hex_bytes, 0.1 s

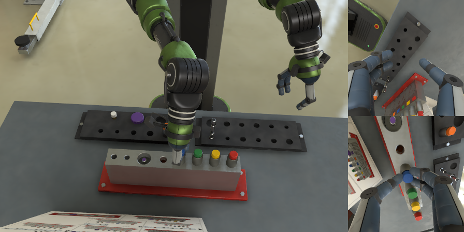R 16 691 452, 2 99 12, 21 -12 97, 11, tips 0 -13 145, 12 15 147, -12 15 146. L 344 674 629, 0 100 0, 43 0 -90, 50, tips 0 34 146, 12 -33 147, -12 -33 147. Base. Camera 861, 0 77 64, 100 0 0

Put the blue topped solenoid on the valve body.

80080881A800800800FFF8008008008008008008008008008008008008008008009A8800800800800800800800800800800800800
